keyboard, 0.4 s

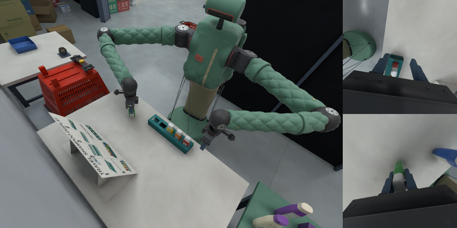R -158 820 690, 0 100 0, -5 0 100, 26. L 271 719 417, 0 100 0, -64 0 -77, 58. Base. Camera 891, 10 76 64, 99 -12 0

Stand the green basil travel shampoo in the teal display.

R> d13 r40 s5 e7 x6
